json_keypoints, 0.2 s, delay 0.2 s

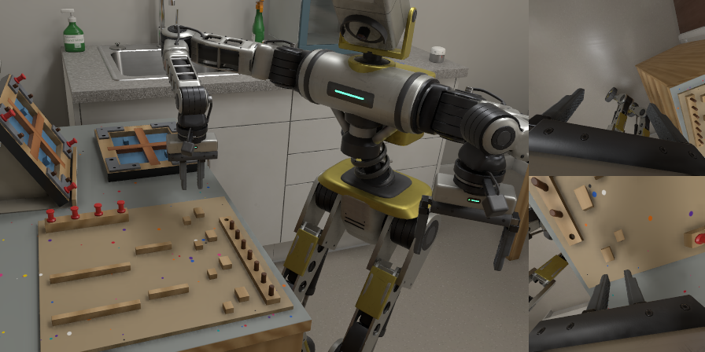R 328 -264 80, -3 -4 -100, 83 -55 0, 26. L 329 369 204, 0 0 -100, 42 -91 0, 110. Base. Camera 1069 597 671, -68 -58 -45, -67 74 6
{"right": {"points": [331.3, -258.6, 200.3, 308.8, -250.8, 80.4, 347.2, -276.4, 80.4]}, "left": {"points": [329.6, 369.3, 324.0, 357.0, 310.6, 203.9, 301.9, 428.4, 204.1]}, "base": [0.0, 0.0, 0.000]}

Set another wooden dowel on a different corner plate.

{"right": {"points": [337.6, -162.0, 200.0, 312.7, -161.9, 80.3, 356.5, -176.7, 80.2]}, "left": {"points": [329.7, 369.4, 323.9, 357.1, 310.5, 203.8, 302.0, 428.3, 204.0]}, "base": [-0.1, 0.0, 0.000]}
